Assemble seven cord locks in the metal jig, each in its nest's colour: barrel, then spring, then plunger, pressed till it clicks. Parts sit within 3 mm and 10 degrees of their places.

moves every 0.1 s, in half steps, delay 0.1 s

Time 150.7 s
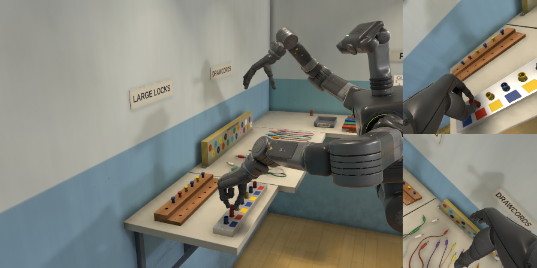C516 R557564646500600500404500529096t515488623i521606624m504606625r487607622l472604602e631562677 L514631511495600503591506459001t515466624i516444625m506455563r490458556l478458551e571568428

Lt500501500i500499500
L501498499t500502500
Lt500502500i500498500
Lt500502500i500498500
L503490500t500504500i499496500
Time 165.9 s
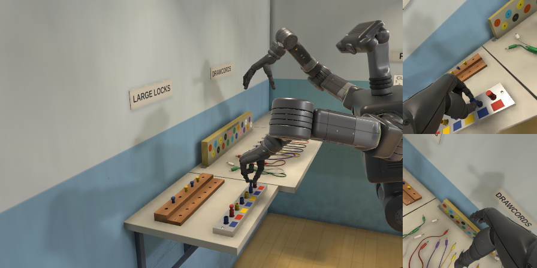C516 R557564646500600500404500529096t515488623i521606624m504606625r487607622l472604602e632561677 L535629550496600504592506461001t515464624i516442625m507455563r490457556l478458550e547554465

L501508499
L501508499
L501508499
L501510499e497500503
L500514497
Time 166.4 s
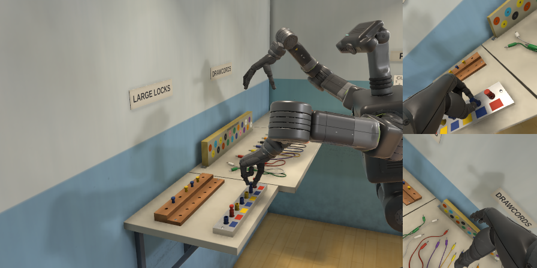C516 R557564646500600500404500529096t515488623i521606624m504606625r487607622l472604602e632561677 L535631551495600505592506461001t515464624i516442625m507455563r490457556l478458550e546556465

L500514497
hold
hold
hold
L503502497t501494499i501506499
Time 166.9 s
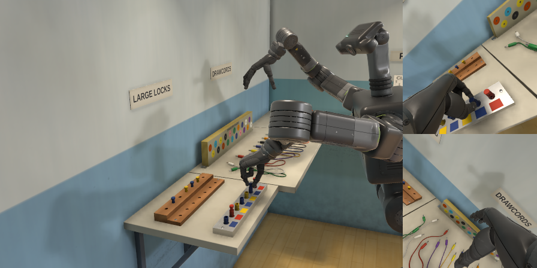C516 R557564646500600500404500529096t515488623i521606624m504606625r487607622l472604602e631562677 L535632551495600505592506461000t515464624i516442625m507455563r490457556l478458550e546556466

L503494497t500499500i500501500
L503494497t500501500i500499500
Lt500501499i500499499
Lt500502499i500498499
L501496499t500503500i499497500
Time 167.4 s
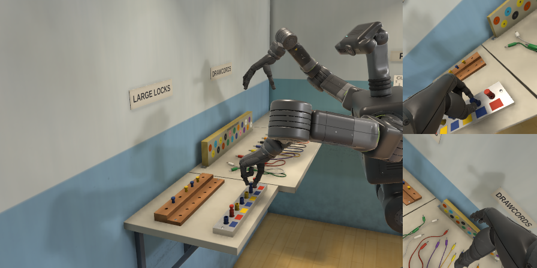C516 R557564646500600500404500529096t515488623i521606624m504606625r487607622l472604602e631562677 L535631551496600504592506461003t515466624i516440625m507455563r490457556l478458550e547555465

L501488499t500505500i499495500m500502503r500500503l500501503
L500478497m500501503r500501504
L499472499m500501508r500502507l501502506
L494470503l500501503
L474478513499500499500m500500504r500500503e501484507
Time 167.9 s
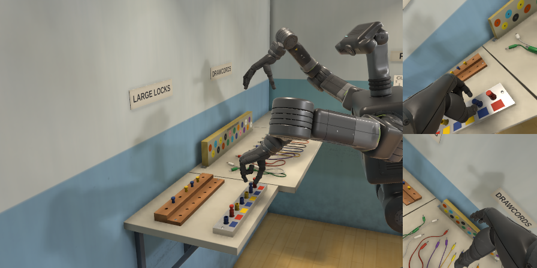C516 R557564646500600500404500529096t515488623i521606624m504606625r487607622l472604602e631562677 L535628550496600504592506461010t515471624i515435625m507456567r490458560l478460554e547554465

L448490523499502499500m500500502r500500502l500500502e496490522
L422496536499502499500m500500502r500500502
L405500544497504497500
L395496551m500500502r500500502l500500502e482510554
L396498550499504499500r500501501e483506562
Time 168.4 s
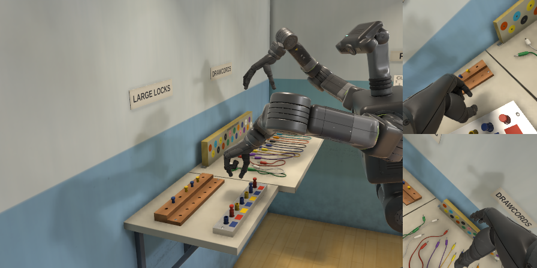C516 R557564646500600500404500529096t515488623i521606624m504606625r487607622l472604602e632562677 L520625558498600503591503460010t515471624i515434625m507457573r490459565l478460558e546552471

L396496550497504500500e483512567
L398498548497504500500e482526569
L412506543l501501501e485530563
L431516534500502500500e489528553
L460522518e491526535
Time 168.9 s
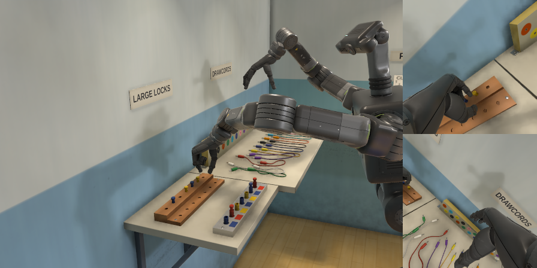C516 R557564647500600500404500529096t515488623i521606624m504606625r487607622l472604602e632561677 L494626571500600500590500457010t515471624i515434625m507457574r490460566l478461559e542557487

L483528505
L499524499
L501516499
L503508497500500500500
L501504499
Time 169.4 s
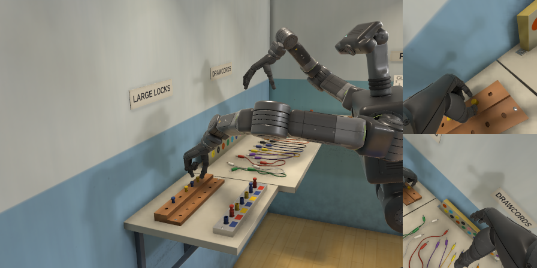C516 R557564646500600500404500529096t515488623i521606624m504606625r487607622l472604602e632562677 L488632573500600500590501456010t515471624i515434625m507457574r490460566l479461560e540561491

hold
hold
hold
Lt500497500i500504500
L500500497
hold
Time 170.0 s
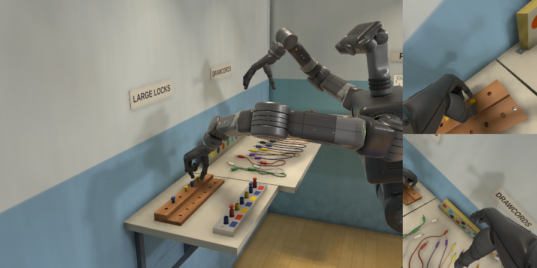C516 R557564646500600500404500529096t515488623i521606624m504606625r487607622l472604602e632562677 L488632573500600500590500456010t515471624i515435625m507457574r490460566l479461560e540562492

Lt500497500i500504500
Li500504500
L503496497i500504500
L503488497t500497500i501504500
L501480499t500501500i500501500
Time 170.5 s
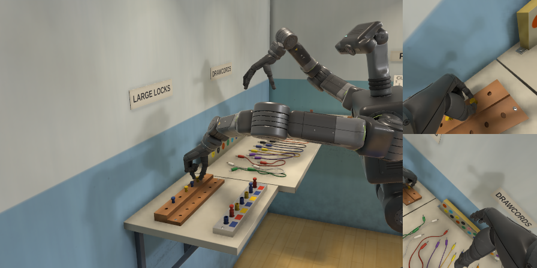C516 R557564646500600500404500529096t515488623i521606624m504606625r487607622l472604602e632562677 L488633573500600500590500456003t515467624i516441625m507457574r490460566l479461560e540562492

L501470499t501496499i501504498r500500499l500500499
L504466496t501492498i501508497m500500497r500500497l500500497
L516468485t501489497i501510497l501500497
L531478474i501509497m500500497r500500497e508474471
L554488455500498500500t501490497i502510497m500500497r500500497l501499497
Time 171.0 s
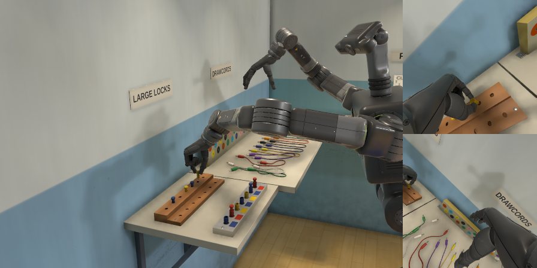C516 R557564647500600500404500529096t515488623i521606624m504606625r487607622l472604602e632562677 L490626573500600500590500456001t515466624i516443625m507457572r490460564l479461558e541559490

L572494442501498501500t501489497m500500497
L582500433m500500497r500500497l500500498
L586500431500498500500m500500497r500500497l500500498e519484423
L588500430500498500500e524488426
L589500429500498500500t501490497m500500497r500499498l500499498e527492426
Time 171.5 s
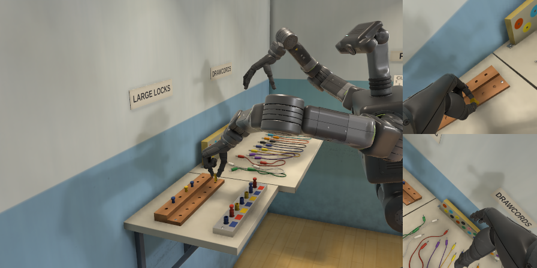C516 R557564646500600500404500529096t515488623i521606624m504606625r487607622l472604602e632562677 L507625559498600501590502457001t515465624i517443625m507457567r491460560l479461554e545553473

L586500431500498500500e527500432
L580498437500498500500e528498436
L563500450m500499498r499499499l500499499
L543500464
L521504481
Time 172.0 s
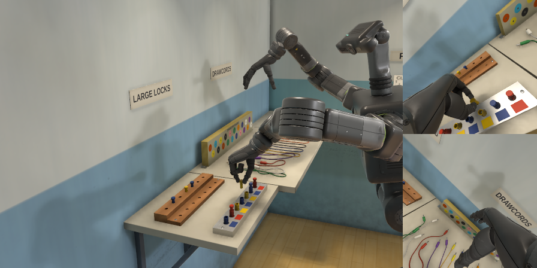C516 R557564646500600500404500529096t515488623i521606624m504606625r487607622l472604602e632561677 L527625543497600502591503459001t515465624i517443625m507456564r490459558l479460552e552553456

L507504493m500499499r500499499l500499499
L503504500
hold
Lt502490497r500498499
hold
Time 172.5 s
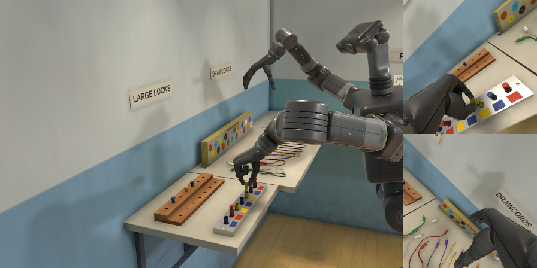C516 R557564646500600500404500529096t515488623i521606624m504606625r487607622l472604602e632561677 L529626541498600501591503459001t515465624i517443625m507455563r490458556l478458551e553554454

hold
hold
hold
L503498497501500501500
L502500496503500503500
L502504496
